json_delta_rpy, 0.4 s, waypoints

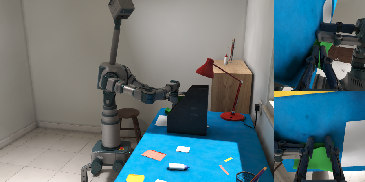R 548 -103 17, 0 1 -100, -16 -99 -1, 26. L 538 -47 16, -45 -85 -27, -14 -23 96, 2. Base. Camera 537 -2071 693, -14 96 -25, 99 14 -2

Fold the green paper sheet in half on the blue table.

{"right": {"position": {"x": 10.6, "y": -3.6, "z": 25.0}, "rotation": {"roll": 0.1, "pitch": 0.2, "yaw": 0.5}, "grip": 0.22}, "left": {"position": {"x": 1.3, "y": 0.5, "z": -7.1}, "rotation": {"roll": 0.8, "pitch": -0.2, "yaw": 0.3}, "grip": 0.05}, "base": {"forward": 0.0, "left": -0.3, "turn_left": 0.0}}
